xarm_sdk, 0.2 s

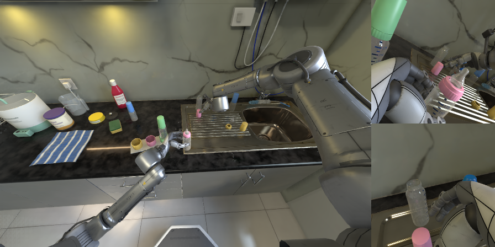R 823 -139 935, 32 52 -79, 85 -53 0, 55, tips 13 15 134, 26 87 135, 7 87 136, -11 44 72. L 548 -17 936, 20 -91 -36, -98 -21 -1, 34, tips 15 -26 134, 24 -76 135, 7 -76 135, -12 -74 131. Camera 137 -2 1468, 71 -2 -70, -3 -100 0
right.set_servo_cartesian([823.3, -138.6, 934.7, -179.9, -37.5, 58.1])
right.set_gripper_position(454)
right.move_thumb(12.8, 15.1, 133.8)
right.move_index(25.9, 86.8, 135.4)
right.move_middle(6.7, 86.6, 135.5)
right.move_ring(-10.6, 43.8, 71.5)
left.set_servo_cartesian([547.6, -17.0, 936.1, -178.3, -68.8, -79.5])
left.set_gripper_position(277)
left.move_thumb(14.6, -26.1, 133.6)
left.move_index(24.2, -75.8, 135.2)
left.move_middle(6.5, -76.4, 135.1)
left.move_ring(-11.5, -74.0, 131.1)

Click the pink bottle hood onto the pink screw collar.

right.set_servo_cartesian([830.2, -127.6, 911.7, -179.8, -37.5, 58.5])
right.set_gripper_position(380)
right.move_thumb(13.6, 19.2, 133.8)
right.move_index(25.9, 81.8, 135.4)
right.move_middle(6.7, 81.6, 135.5)
right.move_ring(-10.6, 43.9, 71.0)
left.set_servo_cartesian([548.0, -17.1, 934.5, -179.0, -68.8, -78.9])
left.set_gripper_position(155)
left.move_thumb(14.6, -66.1, 117.6)
left.move_index(22.1, -51.2, 127.4)
left.move_middle(5.6, -64.0, 130.9)
left.move_ring(-11.3, -68.1, 129.5)
